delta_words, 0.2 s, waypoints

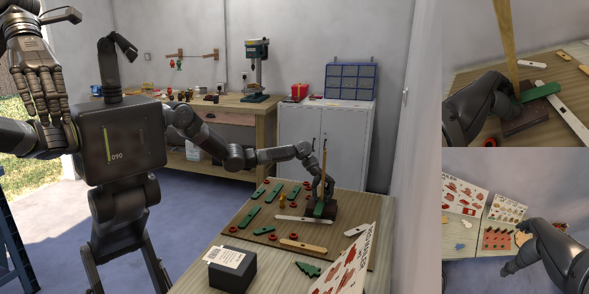R -309 136 616, 0 100 0, 60 0 -80, 96, tips 15 -12 123, 21 106 124, 4 106 125, -13 107 122, -28 104 102. L 385 678 1249, -20 87 -45, -91 0 40, 16, tips 15 -24 124, 15 -66 126, 7 -44 63, -10 -43 56, -22 -42 51. Base. Camera 739, -1 33 94, 100 4 0

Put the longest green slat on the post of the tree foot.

R right 0 L up 4 away 1 tipaway 0 open 3t500503500i500497500m500500501r500500500l500500500 B500500500
